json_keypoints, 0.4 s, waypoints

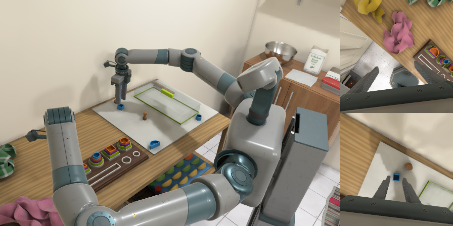R 752 -361 69, 1 0 -100, -4 -100 0, 44. L 553 368 226, -1 0 -100, 48 -88 0, 128. Base. Camera 86 917 1023, 23 -78 -58, -93 -36 11
{"right": {"points": [751.1, -360.6, 189.1, 753.1, -328.7, 69.1, 750.4, -392.3, 69.1]}, "left": {"points": [553.9, 368.6, 346.1, 588.4, 303.3, 225.9, 517.8, 433.4, 226.2]}, "base": [0.0, 0.0, 0.000]}

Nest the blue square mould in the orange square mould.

{"right": {"points": [751.1, -361.0, 157.2, 753.1, -329.2, 37.2, 750.4, -392.8, 37.2]}, "left": {"points": [553.9, 368.6, 346.0, 588.5, 303.4, 225.9, 517.8, 433.5, 226.1]}, "base": [0.1, 0.0, 0.000]}
